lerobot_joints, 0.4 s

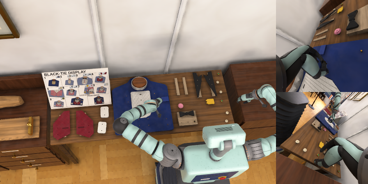R joints 22 80 -13 107 138 -89 -30, 399 -336 1002, 0 0 -100, 20 98 0, 17, tips 13 19 104, 13 60 105, 5 36 62. L joints 81 76 -100 116 68 -30 42, 458 212 916, 0 0 -100, -75 66 0, 3, tips 15 -26 91, 15 -48 92, 5 -36 59. Torso joints 282. Base. Camera -232 482 2761, 40 -7 -91, -10 -99 3
{"right_j1.pos": 22.2, "right_j2.pos": 79.5, "right_j3.pos": -12.7, "right_j4.pos": 106.5, "right_j5.pos": 138.0, "right_j6.pos": -88.5, "right_j7.pos": -29.6, "right_grip.pos": 21, "right_thumb_x.pos": 12.8, "right_thumb_y.pos": 18.9, "right_thumb_z.pos": 104.1, "right_index_x.pos": 12.8, "right_index_y.pos": 60.1, "right_index_z.pos": 105.3, "right_middle_x.pos": 4.8, "right_middle_y.pos": 36.3, "right_middle_z.pos": 62.2, "left_j1.pos": 81.5, "left_j2.pos": 76.4, "left_j3.pos": -99.7, "left_j4.pos": 116.3, "left_j5.pos": 67.7, "left_j6.pos": -29.5, "left_j7.pos": 42.3, "left_grip.pos": 4, "left_thumb_x.pos": 14.5, "left_thumb_y.pos": -26.5, "left_thumb_z.pos": 90.7, "left_index_x.pos": 15.3, "left_index_y.pos": -48.4, "left_index_z.pos": 91.5, "left_middle_x.pos": 5.4, "left_middle_y.pos": -36.5, "left_middle_z.pos": 59.4, "t1.pos": 281.9, "forward.pos": 0.0, "left.pos": 0.0, "turn_left.pos": 0.0}

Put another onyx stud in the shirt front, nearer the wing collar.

{"right_j1.pos": 22.3, "right_j2.pos": 79.6, "right_j3.pos": -12.7, "right_j4.pos": 106.6, "right_j5.pos": 138.0, "right_j6.pos": -88.5, "right_j7.pos": -29.6, "right_grip.pos": 21, "right_thumb_x.pos": 12.9, "right_thumb_y.pos": 18.8, "right_thumb_z.pos": 104.2, "right_index_x.pos": 12.7, "right_index_y.pos": 60.5, "right_index_z.pos": 105.3, "right_middle_x.pos": 4.7, "right_middle_y.pos": 36.3, "right_middle_z.pos": 62.3, "left_j1.pos": 83.5, "left_j2.pos": 78.6, "left_j3.pos": -103.8, "left_j4.pos": 105.6, "left_j5.pos": 83.2, "left_j6.pos": -23.7, "left_j7.pos": 25.5, "left_grip.pos": 1, "left_thumb_x.pos": 14.6, "left_thumb_y.pos": -27.7, "left_thumb_z.pos": 90.0, "left_index_x.pos": 15.2, "left_index_y.pos": -46.9, "left_index_z.pos": 90.9, "left_middle_x.pos": 5.3, "left_middle_y.pos": -36.4, "left_middle_z.pos": 60.1, "t1.pos": 281.8, "forward.pos": 0.0, "left.pos": -0.1, "turn_left.pos": 0.0}
